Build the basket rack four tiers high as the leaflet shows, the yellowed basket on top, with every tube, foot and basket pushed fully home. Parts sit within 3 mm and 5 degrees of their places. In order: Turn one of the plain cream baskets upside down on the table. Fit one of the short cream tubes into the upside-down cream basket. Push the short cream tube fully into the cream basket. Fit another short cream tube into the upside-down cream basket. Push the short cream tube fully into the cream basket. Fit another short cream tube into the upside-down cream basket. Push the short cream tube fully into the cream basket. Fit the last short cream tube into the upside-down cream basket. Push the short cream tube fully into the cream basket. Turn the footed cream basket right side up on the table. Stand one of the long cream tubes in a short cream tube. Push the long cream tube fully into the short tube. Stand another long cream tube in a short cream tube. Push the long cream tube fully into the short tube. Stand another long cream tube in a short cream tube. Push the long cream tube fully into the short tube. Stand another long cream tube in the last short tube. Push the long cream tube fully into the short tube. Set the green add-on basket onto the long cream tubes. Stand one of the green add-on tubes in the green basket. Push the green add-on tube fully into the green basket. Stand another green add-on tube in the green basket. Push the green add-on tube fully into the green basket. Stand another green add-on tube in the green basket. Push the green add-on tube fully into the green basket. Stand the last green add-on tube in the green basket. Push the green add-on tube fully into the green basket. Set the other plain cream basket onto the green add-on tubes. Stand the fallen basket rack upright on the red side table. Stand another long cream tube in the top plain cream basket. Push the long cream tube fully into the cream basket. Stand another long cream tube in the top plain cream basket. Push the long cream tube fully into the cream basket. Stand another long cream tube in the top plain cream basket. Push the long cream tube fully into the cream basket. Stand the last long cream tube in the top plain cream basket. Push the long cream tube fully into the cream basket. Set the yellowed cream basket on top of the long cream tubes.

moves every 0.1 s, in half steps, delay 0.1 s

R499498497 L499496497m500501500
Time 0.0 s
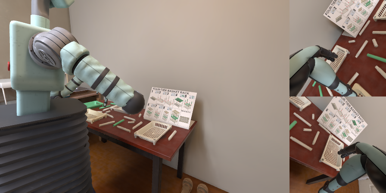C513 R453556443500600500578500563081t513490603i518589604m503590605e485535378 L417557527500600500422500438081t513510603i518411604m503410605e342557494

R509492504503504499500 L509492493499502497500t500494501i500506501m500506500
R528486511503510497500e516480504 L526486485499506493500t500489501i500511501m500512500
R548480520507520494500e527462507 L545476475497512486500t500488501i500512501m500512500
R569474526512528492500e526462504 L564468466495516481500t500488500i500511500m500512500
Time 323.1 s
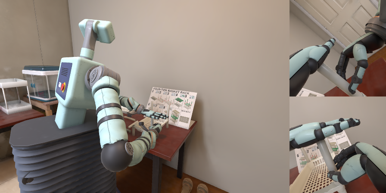C513 R511595451473530591592481534012t513523604i519550605m505547606e476563340 L515590448545588483418548531024t547413562i522382584m503371586e434565523

L506520511
R502500501 L500520506
L493520501
L498520495
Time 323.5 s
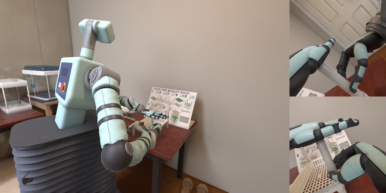C513 R512595451473530591592482534013t513523604i519550605m506547606e476563340 L515590448545588483418548531024t547413562i522382584m503371586e434565524

Rt499517495i500495499 L506520492
L509520499
L508520506
L506520507
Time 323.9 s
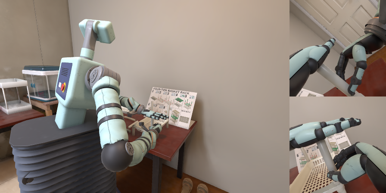C513 R512595451473530591592482534012t513523604i520549605m506547606e476563340 L515590447545588483418548531024t547413562i522382584m503371586e434565523

L501518507
L500520506
hold
hold
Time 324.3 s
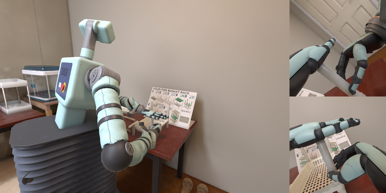C513 R512595451473530591592482534012t513523604i520550606m506547606e476563340 L515590448545588483418548531024t547413562i522382584m503371586e433565523

hold
Rt499508498i499497499m499496498 L499504508496498498500
Rt500501500i500499500m500499500 L495486517494494498500
Rt500499500i500501500m500501500 L489468532492490494500
Rt499499500i500502500m500502500 L478454547489484491500e462510530
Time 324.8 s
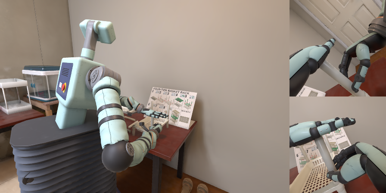C513 R512595451473530591592482534014t514522605i520550606m506547606e476563340 L515588450546587482417549528024t547413562i522382584m503371586e432566524

Rt499498500i500503500m500503500 L471460566487478490500
R497496497t499498500i500503500m500503500 L467472579484476491500
R501494481500502500500t499493500i500509500m500512500 L466480588482474492500
R506494464499504502500t499489500i500514500m500515500 L466484592480472492500e419526527
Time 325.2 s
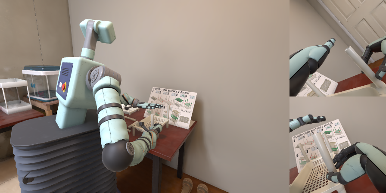C513 R512595450473531591592482533020t513519605i520553606m506551606e476563340 L509581466554582481418556508024t547413562i522382584m503371586e421570531

R506498448502512505500t500485500i500517500m500519500 L466486594480470490500e418522525
R501502440503520508500t500483499i500518499m499519499 L466486594482470491500
R495506444505526509500t500485499i500515499m499516499 L466486594482470491500
R490510450506532511500t500492500 L466486594482470491500
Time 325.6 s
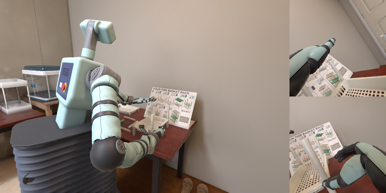C513 R514595438482528594596486523059t513502605i520574605m506573606e470558334 L502577486563576482422561482024t547413562i522382584m503371586e403575537

R489514454505534513500t500498500m500505500 L466486594482470491500e428506507
R489514454505536513500 L466486594482470491500
R489514454505536513500 L467484595480470490500
R488514456505534513500 L467484595480470490500
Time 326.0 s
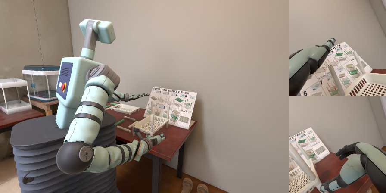C513 R513598428505523597600495497070t513498604i520580605m505581605e448560334 L495574507572569486433561457024t547413562i522382584m503371586e386577538

R490514457505532513500 L466484592482470491500e448500496
R491512459504530510500 L466486592482470492500e454498496
R493508471503524508500 L468486593482470492500e460502492
R494506482502516505500 L468484593482470491500e465502490
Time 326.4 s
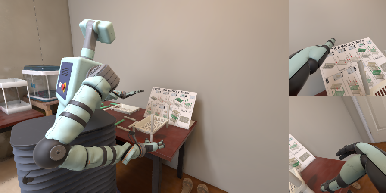C513 R511601419525521594596504474070t513498604i520580605m505581605e429561341 L488571528578562493449557436024t547413562i522382584m503371586e374577537

R498502490501508503500 L469484591482470491500e470502490
L467484590482470491500e476502490
L468484588482470491500e484502491
L471486581483472493500e490502494
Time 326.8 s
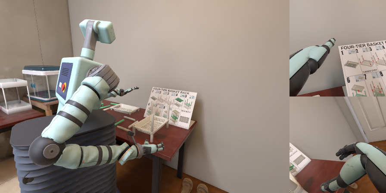C513 R511602417529521593595506469070t513498604i520580605m505581605e423562344 L481568548583556502468549419024t547413562i522382584m503371586e367577536

L479488561487478495500e496502494
L486490540493486495500
L492494518497492497500
hold
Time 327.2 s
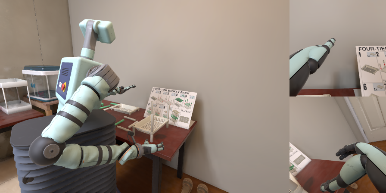C513 R511602417529521593595506469070t513498604i520580605m505581605e424562344 L477566560584553508481543412024t547413562i522382584m503371586e365576535

hold
hold
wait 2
R501498498 L501498498
hold
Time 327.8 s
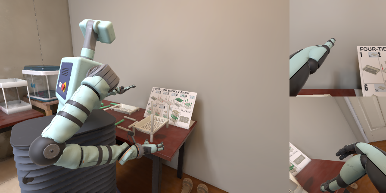C513 R511602417529521593595506469070t513498604i520580605m505581605e424562344 L477566560584553509482543412024t547413562i522382584m503371586e365577534

hold
hold
B498503500
B492513500
B484525499
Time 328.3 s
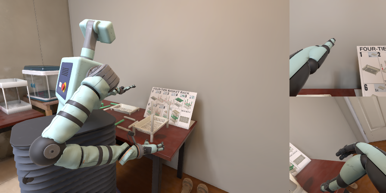C513 R511602417529521593595507469070t513498604i520580605m505581605e423562344 L477566560584553509482543412024t547413562i522382584m503371586e365577534

B477536499
B472543499
R496496500 B471544499
B474541500
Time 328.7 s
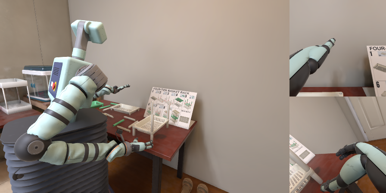C513 R494602422530521593595506468070t513498604i520580605m505581605e406562349 L460566565584553509482543412024t547413562i522382584m503371586e348577540

B479533500
L505498498 B486521499
B494509500
hold
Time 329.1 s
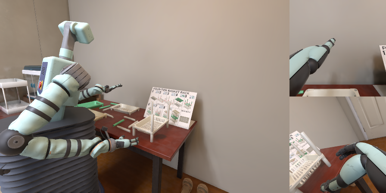C513 R477602428530521593595506468070t513498604i520580605m505581605e390562355 L443566571585553509482543412024t547413562i522382584m503371586e333577545

hold
hold
hold
hold
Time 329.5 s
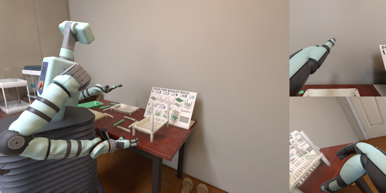C513 R478602428530521593595507468070t513498604i520580605m505581605e390562355 L444566571584553509482543412024t547413562i522382584m503371586e332577546

hold
hold
R504486510499496493500t500504500i500495500m500497500
R510470524498492484500t500505500i500493500m500495500
